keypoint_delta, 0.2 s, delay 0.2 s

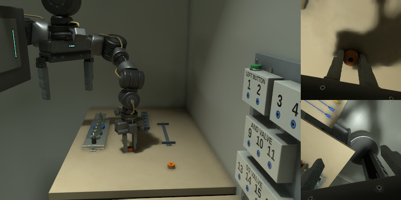R -198 161 670, 0 100 0, -64 0 -77, 110. L -83 501 1073, 0 100 0, 90 0 43, 27. Base. Camera 517, 0 27 96, 100 0 0

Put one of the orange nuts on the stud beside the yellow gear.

R500500500 L475464544474499493527499509 B500500500
